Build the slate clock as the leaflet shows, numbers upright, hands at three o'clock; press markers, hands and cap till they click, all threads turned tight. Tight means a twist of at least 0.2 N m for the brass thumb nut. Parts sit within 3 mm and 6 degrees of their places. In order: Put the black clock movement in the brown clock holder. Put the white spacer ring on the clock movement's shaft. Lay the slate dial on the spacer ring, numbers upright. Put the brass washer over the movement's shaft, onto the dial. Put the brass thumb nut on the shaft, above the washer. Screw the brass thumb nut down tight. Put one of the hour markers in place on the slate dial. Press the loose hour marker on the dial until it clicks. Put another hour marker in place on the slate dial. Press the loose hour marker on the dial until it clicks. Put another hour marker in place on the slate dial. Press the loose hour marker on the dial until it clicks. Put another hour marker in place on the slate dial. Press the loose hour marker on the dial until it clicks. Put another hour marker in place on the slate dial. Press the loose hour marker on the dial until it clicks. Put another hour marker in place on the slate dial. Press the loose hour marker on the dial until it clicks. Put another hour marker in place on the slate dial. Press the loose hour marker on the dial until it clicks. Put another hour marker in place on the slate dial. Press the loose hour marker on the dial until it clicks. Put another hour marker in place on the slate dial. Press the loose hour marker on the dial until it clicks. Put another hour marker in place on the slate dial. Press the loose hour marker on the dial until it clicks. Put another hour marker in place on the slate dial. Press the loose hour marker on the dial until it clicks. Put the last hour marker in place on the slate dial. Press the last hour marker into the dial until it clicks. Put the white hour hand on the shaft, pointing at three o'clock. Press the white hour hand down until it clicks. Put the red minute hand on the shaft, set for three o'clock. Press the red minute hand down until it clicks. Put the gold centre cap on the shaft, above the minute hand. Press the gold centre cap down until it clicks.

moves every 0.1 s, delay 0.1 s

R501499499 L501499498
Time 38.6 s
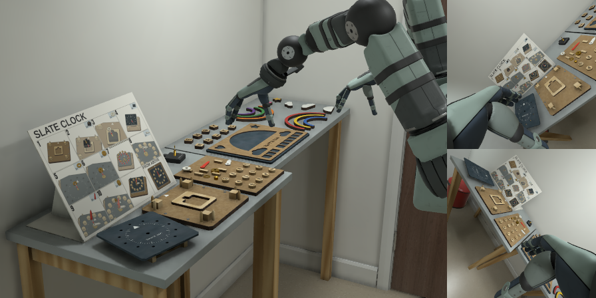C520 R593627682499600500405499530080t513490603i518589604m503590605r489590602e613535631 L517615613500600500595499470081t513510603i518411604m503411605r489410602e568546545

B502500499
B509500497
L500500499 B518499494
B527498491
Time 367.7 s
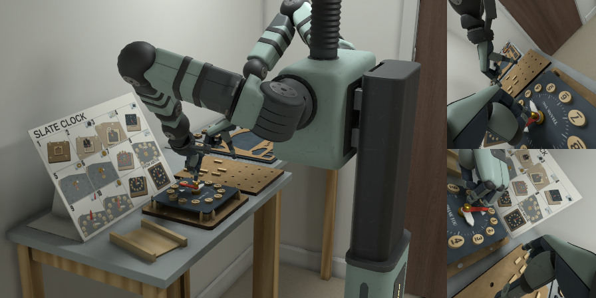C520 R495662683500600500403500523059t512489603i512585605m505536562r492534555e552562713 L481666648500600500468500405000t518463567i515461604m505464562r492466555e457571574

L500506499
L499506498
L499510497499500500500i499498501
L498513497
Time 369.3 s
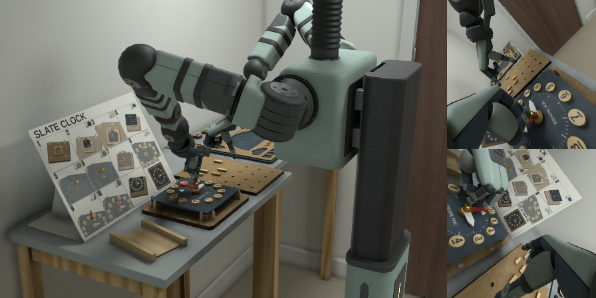C520 R495661683500600500403500523059t512489603i512585605m505536562r492534555e552563713 L481667648500600501468501405000t518463567i515463604m505464562r492466555e457573574

L499508498i498489503
L499505497i498488503
L500502497i498490503
L501499498i498489503
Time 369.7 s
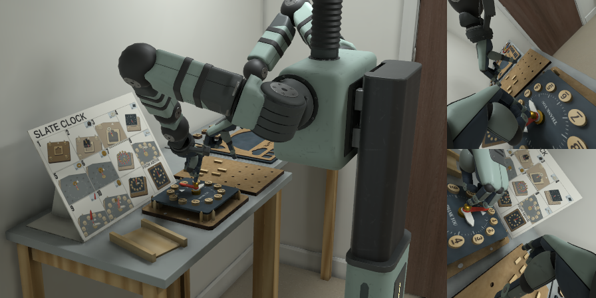C520 R495662683500600500403500523059t512489603i512585605m505536562r492534555e552563713 L481667648500600500468500405000t518463567i515460604m505464562r492466555e457572574

L501496499
L501493499i498491502
L502493499i500503499
Li501506498
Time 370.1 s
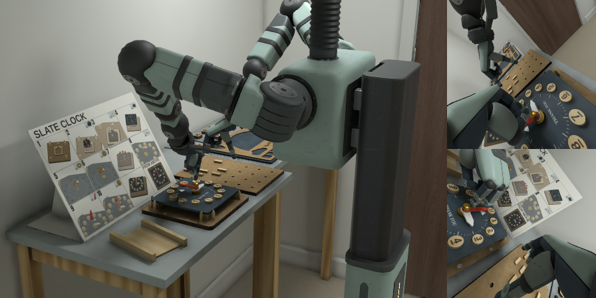C520 R494662683501600500403501523059t512489603i512585605m505536562r492534555e552563713 L481665648500600500468500405000t518463567i513451607m505464562r492466555e458571574

Li501506498
Li501504499
L500500499i500503499
Li501504499
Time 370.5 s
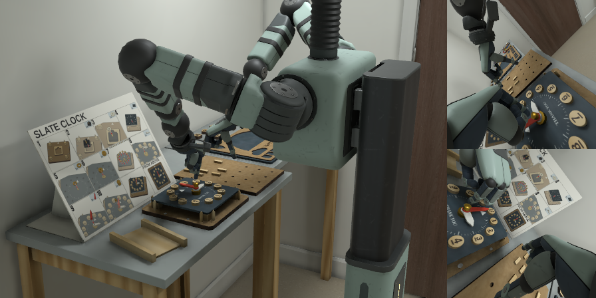C520 R495662683500600500403500523059t512489603i512585605m505536562r492534555e553562713 L481665648500600500468500405000t518463567i514458605m505464562r492466555e458570574

Li500501500
hold
hold
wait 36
L501502499
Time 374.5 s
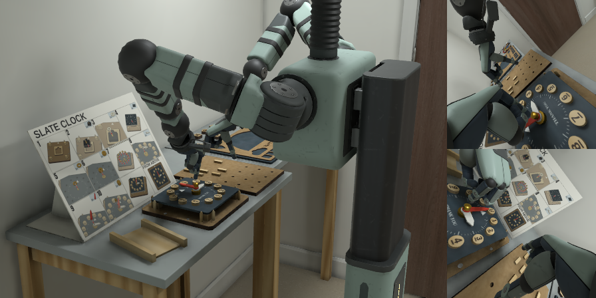C520 R495662683500600500403500523059t512489603i512585605m505536562r492534555e552563713 L481665648500600500468500405000t518463567i514460605m505464562r492466555e458570574

L502504498
L501505498
L500505499
L500504499
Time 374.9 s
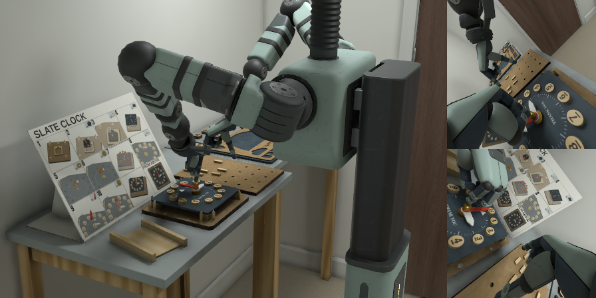C520 R495662683500600500403500523059t512489603i512585605m505536562r492534555e552563713 L481667648500600500468500405000t518463567i514460605m505464562r492466555e458571574

L500504498
hold
L500504497i500498501
hold
Li499497501
L500504497
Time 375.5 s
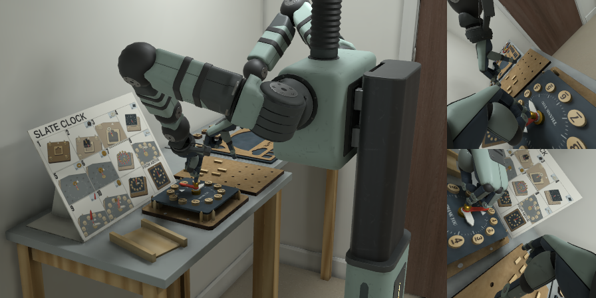C520 R495662683500600500403500523059t512489603i512585605m505536562r492534555e552563713 L481667648500600501468501405000t518463567i515461604m505464562r492466555e457572574

hold
Li499496501
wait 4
Li499495502
hold
hold
Li499494502
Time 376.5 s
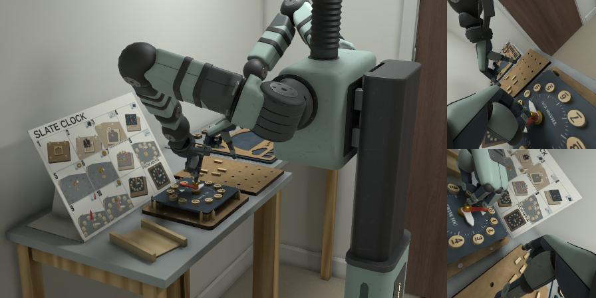C520 R495662683500600500403500523059t512489603i512585605m505536562r492534555e552563713 L481667648500600501468501405000t518463567i515461604m505464562r492466555e457572574

hold
hold
hold
hold
Li499494502
hold
hold
Li499493502
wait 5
Li498493502
hold
hold
Li498492502
hold
hold
L500506498
L499507498
L499508498
L499509497
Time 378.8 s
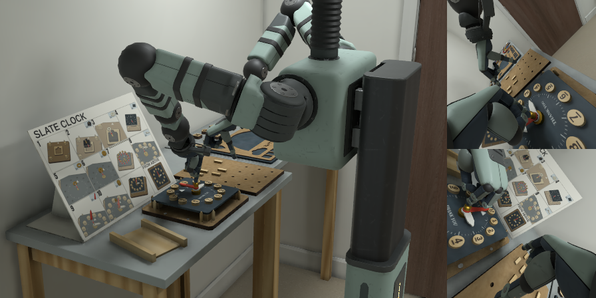C520 R495661683500600500403500523059t512489603i512585605m505536562r492534555e552563713 L481667648500600501468501405000t518463567i515461604m505464562r492466555e457572574

Li498490503
hold
hold
hold
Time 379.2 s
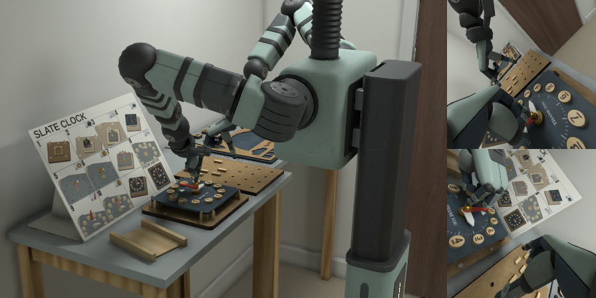C520 R495661683500600500403500523059t512489603i512585605m505536562r492534555e552563713 L481667648500600501468501405000t518463567i515461604m505464562r492466555e457572574

hold
Li498489503
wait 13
Li498489502
hold
Li498488503
Li498492503
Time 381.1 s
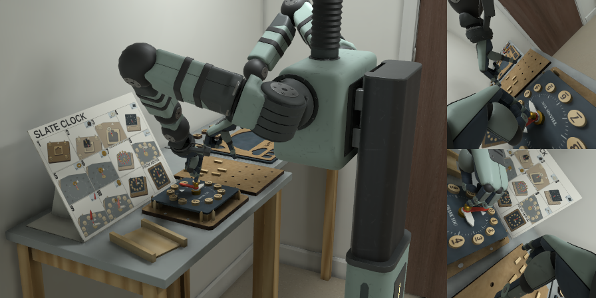C520 R495661683500600500403500523059t512489603i512585605m505536562r492534555e552563713 L481667648500600501468501405000t518463567i515460603m505464562r492466555e457572574

Li499494503
Li499495502
Li498492502
Li499493502
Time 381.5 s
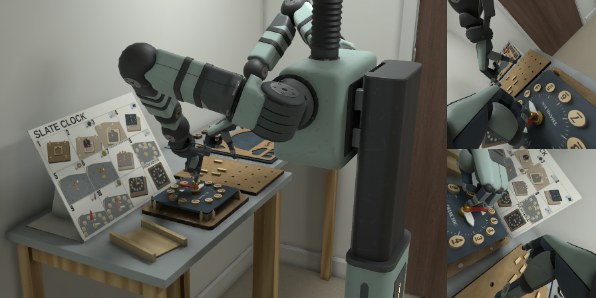C520 R495661683500600500403500523059t512489603i512585605m505536562r492534555e552563713 L481667648500600501468501405000t518463567i515461603m505464562r492466555e457572574

Li499497501
Li499497502
Li499498501
Li500499501
Li500501500
Li500502500
Li500502499
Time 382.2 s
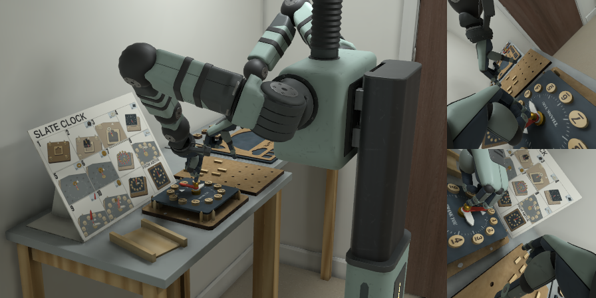C520 R495662683500600500403500523059t512489603i512585605m505536562r492534555e552563713 L481667649500600501468501405000t518463567i515463603m505464562r492466555e457572574

Li501503499
hold
Li501504499
hold
Li500501499
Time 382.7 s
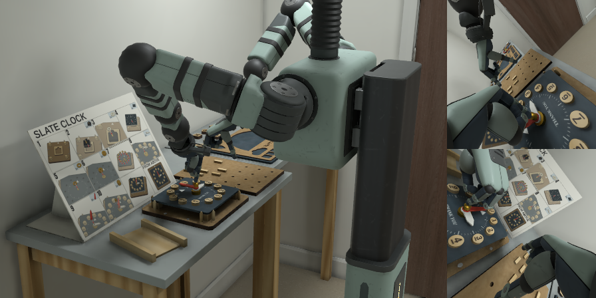C520 R495662684500600500403500523059t512489603i512585605m505536562r492534555e552563713 L481667649500600501468501405000t518463567i516464603m505464562r492466555e457572574

Li499502499
Li499500499
Li500501499
hold
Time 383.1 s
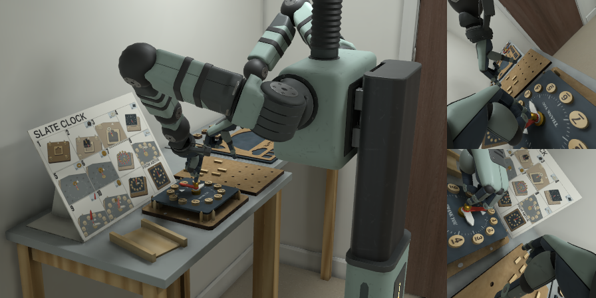C520 R495662683500600500403500523059t512489603i512585605m505536562r492534555e552562713 L481667649500600501468501405000t518463567i515464603m505464562r492466555e457572574

Li500501500
hold
Li500502499
Li500503499
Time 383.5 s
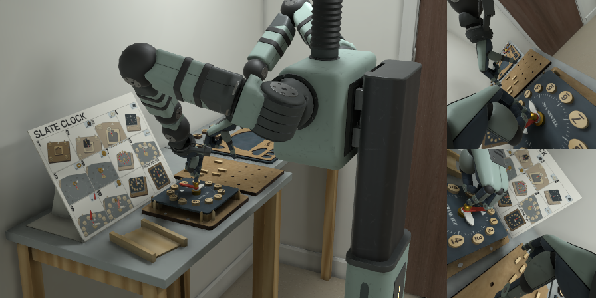C520 R495662683500600500403500523059t512489603i512585605m505536562r492534555e552563713 L481667649500600501468501405000t518463567i515464603m505464562r492466555e457572574

hold
hold
Li500501499
Li500502498
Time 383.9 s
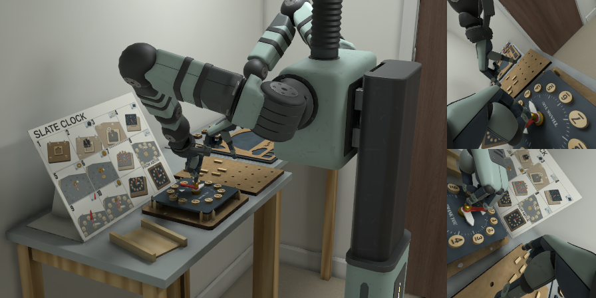C520 R495662683500600500403500523059t512489603i512585605m505536562r492534555e552563713 L481667649500600501468501405000t518463567i515464603m505464562r492466555e457572574

Li500502499
Li500501499
Li500500499
hold
Li499499500
hold
Li499498500
hold
Li499498501
Li499497501
hold
Li499496501
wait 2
Li499496501
Li498495502
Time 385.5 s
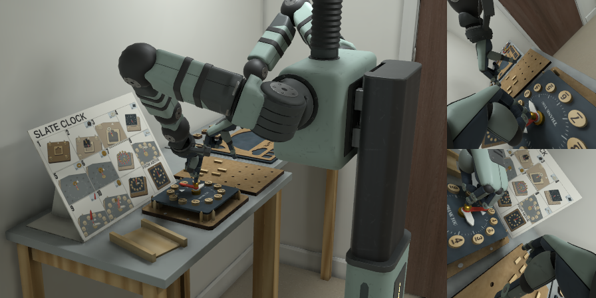C520 R495662683500600500403500523059t512489603i512585605m505536562r492534555e552563713 L481667649500600501468501405000t518463568i515463603m505464562r492466555e457572574

L499505496
L500503497i498494502
L500500498i498493502
L500497498i498492502
L500492499
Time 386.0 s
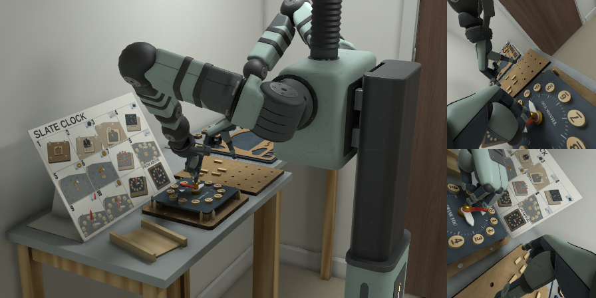C520 R494662683501600500403500523059t512489603i512585605m505536562r492534555e552563713 L481667648500600500468500405000t518463567i515461604m505464562r492466555e458572574

L501487499i499499500
L502482498i500502500e501491494
R499499495t500508501i500498500 L500483496500499500500
R495500485t500511501i500494500e484500494 L495491489500496500500
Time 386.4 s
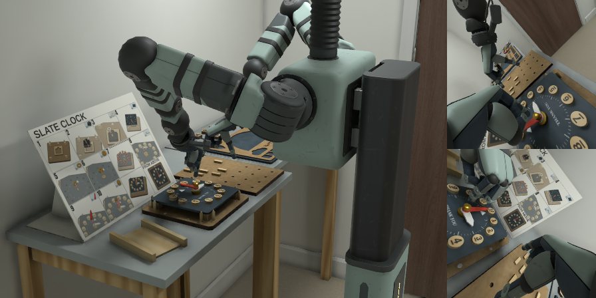C520 R495661683500600500403500523059t512489603i512585605m505536562r492534555e552562713 L481662648500600500468500405000t518463567i514459605m505464562r492466555e458568573

R490500474t500513501i500492500 L490498481500494500500
R486499465t500512500i500492499 L487500473500493500500
R483499459t500511500i500492499 L484500467500493500500
R482499454500500501500t500511500i500491500 L481499462500493500500
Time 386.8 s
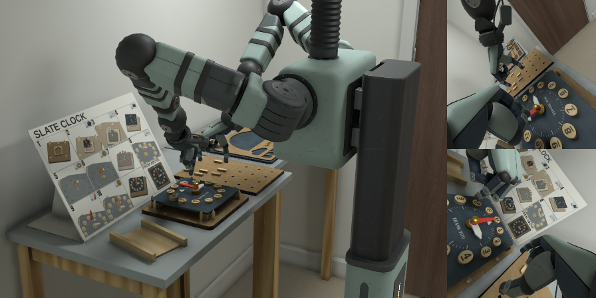C520 R491661674500600500403501523040t512503604i513576606m505536562r492534555e540560706 L477660641500600500476500403000t518463567i514459605m505464562r492466555e458566564

R483499455t500511500i500490500 L481499461501494500500
R486499461t500510500i500489500 L483500465500494500500
R490499470t500508500i500489500 L486500471500493500500e503504467
R493500479t500502500i500495500 L489499477500493500500e503506471
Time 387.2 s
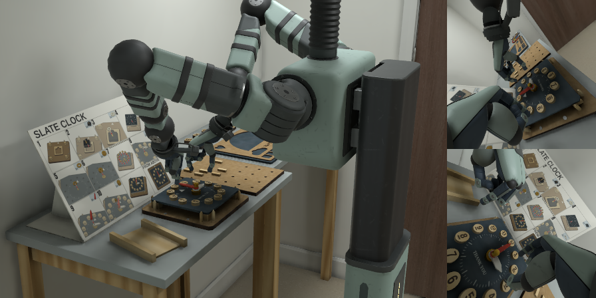C520 R483661655500600500403500523021t512516604i513564605m505536562r492534555e522558686 L469660625500600501486501401000t518463567i514459605m505464562r492466555e458566547

R495500486t500502500i500496500 L493500484499494500500
Rt500499500i500499500 L497500493
Rt501503499i501495499m500500499r500500499
Rt500501500i500499500m500501500r500500501
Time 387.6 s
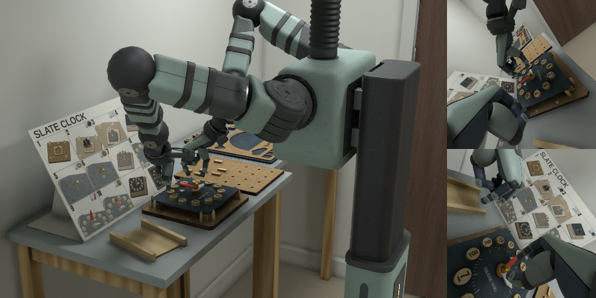C520 R480661648500600500403500523015t512519604i513558605m505536562r492534555e518558679 L465660617501600500494500400000t518463567i514459605m505464562r492466555e459567538

Rt500501500i500498500
Rt500503500i500497500m500500499r500500499
Rt500501500i499500500m500500501r499500500
Rt500501500r499500500
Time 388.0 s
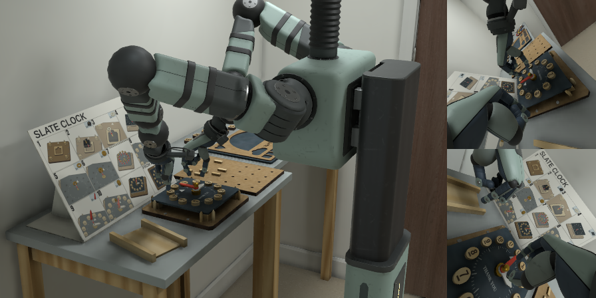C520 R480661648500600500403500523012t513521604i513555605m505537562r492534555e518558679 L465660618500600500494500400000t518463567i514459605m505464562r492466555e459567538

R502500500m500500501r500500501
Ri500501500
hold
hold
R502507501
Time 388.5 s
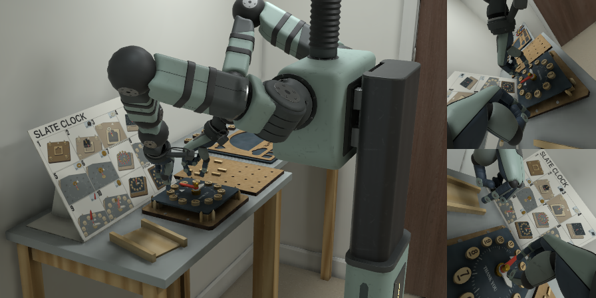C520 R481662648500600500403500523012t513522604i513556605m505537563r491534556e518558679 L465660618500600500494500400000t518463567i514459605m505464562r492466555e459567538

R503515501e493517501
R503515501e494516503
R502511501e495513500
R501507500e497508501
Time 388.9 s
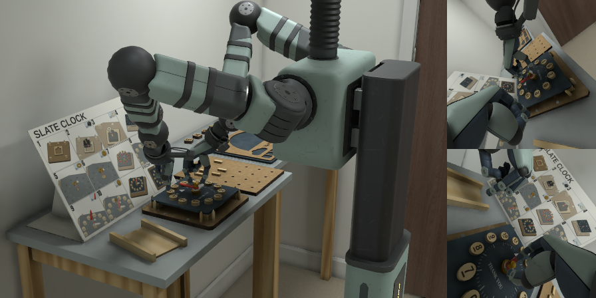C520 R481667648500600500403500523012t513522604i513556605m505537563r492534556e516563680 L465660618500600500494500400000t518463567i514459605m505464562r492466555e459567538

R501504500
R502502500
hold
hold
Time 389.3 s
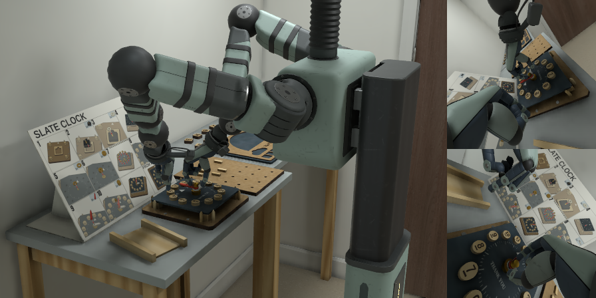C520 R481669648500600500403500523012t513522604i513556605m505537563r492534556e515565680 L465660617500600500494500400000t518463567i514459605m505464562r492466555e459567538

Rt500501500i500499500
Rt500504500i500495500
hold
Rt500504500i500495500
Rt500504500i501495500
Ri501495500
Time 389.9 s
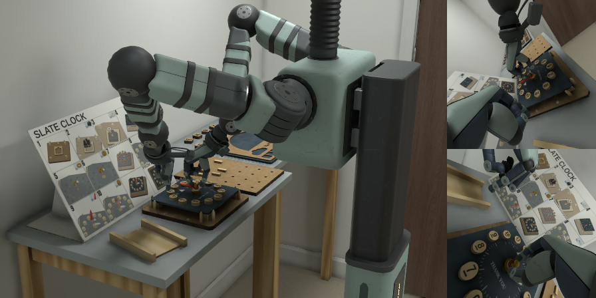C520 R481669648500600500403500523006t513525604i513552606m505537563r492534556e515565680 L465660617500600500494500400000t518463567i514459605m505464562r492466555e459567538

Rt500503500i500499499
Rt500501500i500497499
Rt500503499i501493498m500500499r500500499
Rm500500497r500500498
Rr500500497
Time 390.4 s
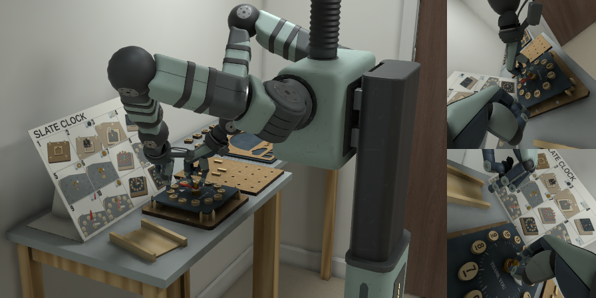C520 R481669648500600500403500523003t513528604i513550606m505537562r492534555e515565680 L465660617500600500494500400000t518463567i514459605m505464562r492466555e459567538

Rm500500497
Rt500503499m500500497r500500498
R502499500r500501498
R502498500
hold
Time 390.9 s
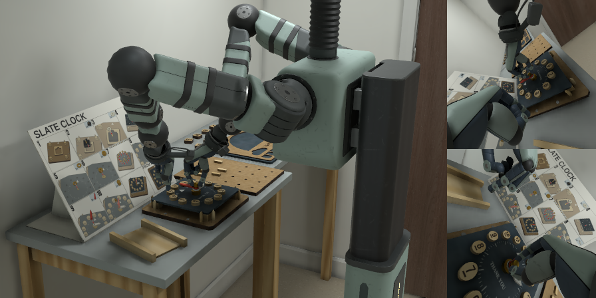C520 R481669648500600500403500523003t513528604i513550606m505537558r492534552e515565680 L465660617500600500494500400000t518463567i514459605m505464562r492466555e459567538

R502498500
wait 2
R501499500t500502500i500496499
R501500500t500501500i500499500
R502501500t500500499i500501500
R502501500t500499500
Ri500501500
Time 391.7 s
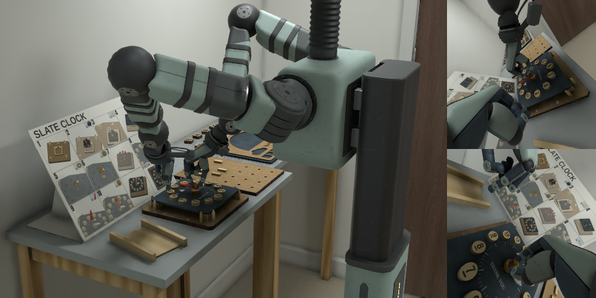C520 R481669648500600500403500523004t513528604i513551606m505537557r492535551e515565680 L465660617500600500494500400000t518463567i514459605m505464562r492466555e459567538

R501501500t500500501i500498500m500500505r500499504
Rt500504500
Rt500505500r500499504
Rt500502499i500497499
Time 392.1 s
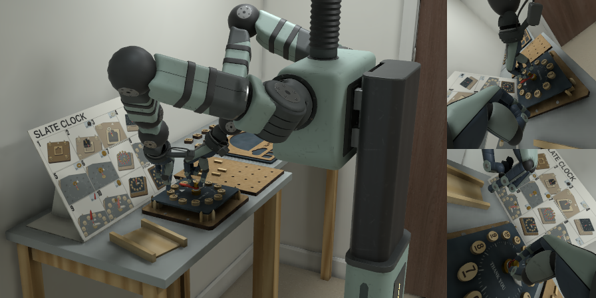C520 R481669648500600500403500523003t513527605i513550606m505537562r492534554e515565680 L465660617500600500494500400000t518463567i514459605m505464562r492466555e459567538

Rt500505498i501492497m500500499r500500499
Rt501509497i502488496m500500497r500500497
Rt501511496i502487495
Ri502488496m500500497r500500498
Rt501511497m500500497r500500498
R502499500r500500498
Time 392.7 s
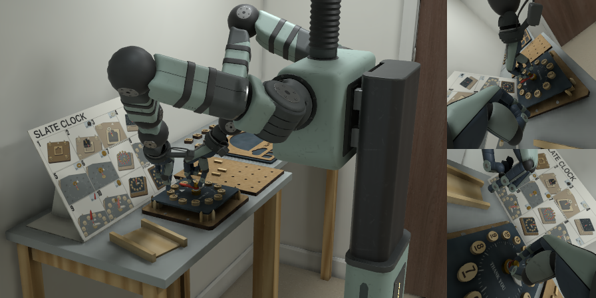C520 R481669648500600500403500523002t512528604i513549605m505537559r492534553e515565680 L465660617500600500494500400000t518463567i514459605m505464562r492466555e459567538

R502497500m500500497r500500498
R502496500
R502495500m500500498r500500498
R502495500m500500498r500501498
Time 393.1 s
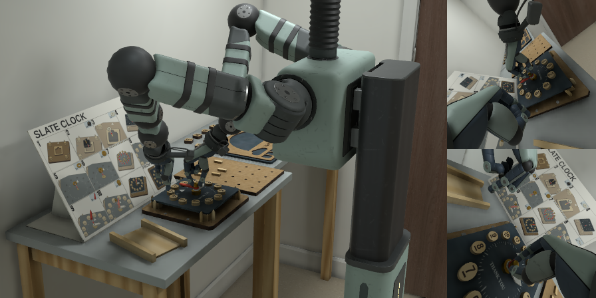C520 R481669648500600500403500523002t513529604i513549606m505537556r492534550e515565679 L465660618500600500494500400000t518463567i514459605m505464562r492466555e459567538

hold
hold
Rm500501498r500501499
Rt501508498i502491497
R501498500t500503499i500497499m500499500
